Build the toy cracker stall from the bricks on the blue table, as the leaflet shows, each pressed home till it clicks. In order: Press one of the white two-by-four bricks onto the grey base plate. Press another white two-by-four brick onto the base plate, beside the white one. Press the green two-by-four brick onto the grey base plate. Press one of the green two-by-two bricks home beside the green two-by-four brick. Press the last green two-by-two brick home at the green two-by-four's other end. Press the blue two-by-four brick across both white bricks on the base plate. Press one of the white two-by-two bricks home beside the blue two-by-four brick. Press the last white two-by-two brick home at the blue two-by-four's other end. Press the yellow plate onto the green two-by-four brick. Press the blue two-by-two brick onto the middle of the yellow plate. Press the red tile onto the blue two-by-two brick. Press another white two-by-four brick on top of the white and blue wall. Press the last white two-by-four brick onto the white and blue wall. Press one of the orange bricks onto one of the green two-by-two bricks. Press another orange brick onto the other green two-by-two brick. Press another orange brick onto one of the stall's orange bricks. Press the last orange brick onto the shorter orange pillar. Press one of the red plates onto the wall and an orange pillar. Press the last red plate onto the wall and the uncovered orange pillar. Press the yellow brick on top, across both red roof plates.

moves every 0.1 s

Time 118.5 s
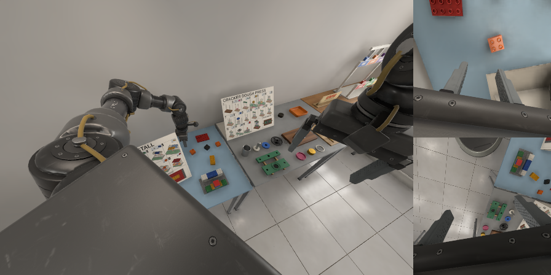C550 R561565288500600500421500562110e579466229 L464679389503600500511500401051e422572362

L447502505501505501500
L446504495501506501500
L448506483500505503500
L452506477500503504500
L451508480500506503500
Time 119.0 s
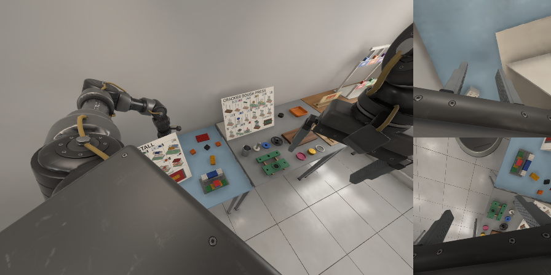C550 R561565288500600500421500562110e579466230 L435681384498600500502500400051e405569355

L448509487500510502500
L448509497500514500500
L449509505500516499500
L453509509500515499500
L461509509500513499500
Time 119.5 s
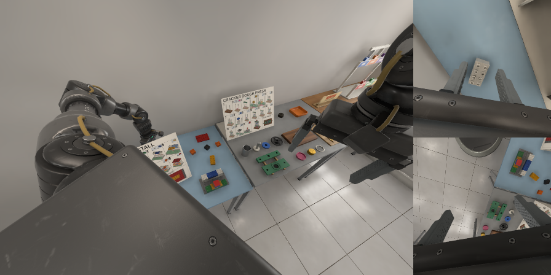C550 R561565288500600500421500562110e580466230 L409686385499600500476500403051e395567349

L473509506500510499500
L484509504500507499500
L492506502
hold
hold
hold
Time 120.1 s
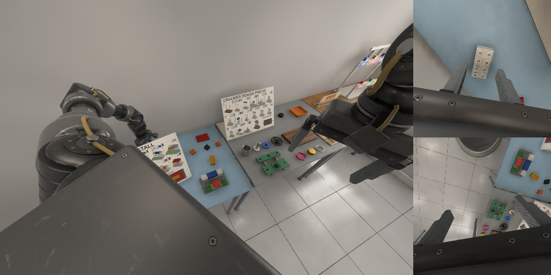C550 R561565288500600500421500562110e579466230 L402690386500600500468500405051e395570349

L501506500
L501513500
L501518500
L500518500500500500466
L500514500
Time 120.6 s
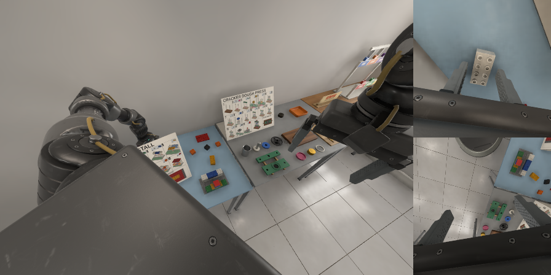C550 R561565288500600500421500562110e579466229 L402696386500600500468500405051e399575350

L500507500
L501502500
hold
hold
hold
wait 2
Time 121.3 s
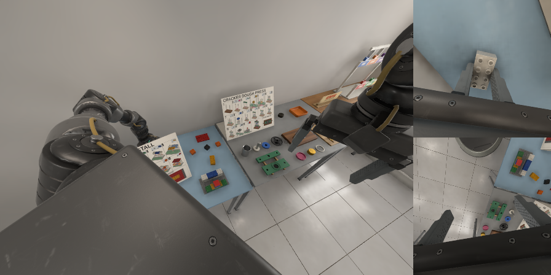C550 R561565288500600500421500562110e579466230 L402698386500600500468500405031e400577350

L500491500
L502482500
L512474501500497500500
L526472502499495500500e498481504
L541477505499493500500
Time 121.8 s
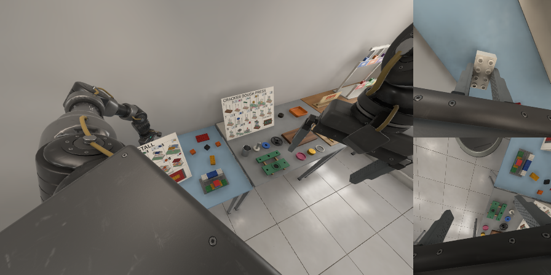C550 R561565289500600500421500562110e580466230 L410687387500600500473500404031e397569350

L551485506500491501500
L556491506500490501500
L558491507500491500500
L556491506500491500500
L555491505500491500500
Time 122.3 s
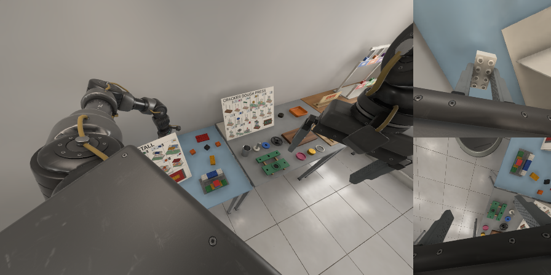C550 R561566288500600500421500562110e579466230 L439682390500600500490500401031e408570356

L556491505500491500500
L557492503500491500500
L556495494499491500500
L553499484500491500500
L546501471500491500500
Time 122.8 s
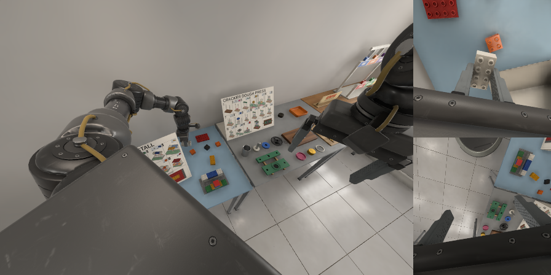C550 R561566288500600500421500562110e579466229 L468680387500600500507500400031e424573362

L539502461500491500500e517506503
L534503454500491500500
L531503452500492499500
L529503451499492499500
L528502450499491500500
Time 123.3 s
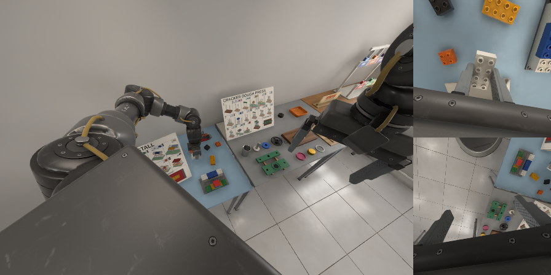C550 R561566288500600500421500562110e579466230 L485681363500600500522500403031e432579363

L528503449500491500500
L527503451500492500500
L524503455499493500500
L521502461499493500500e530512498
L515503472500495500500
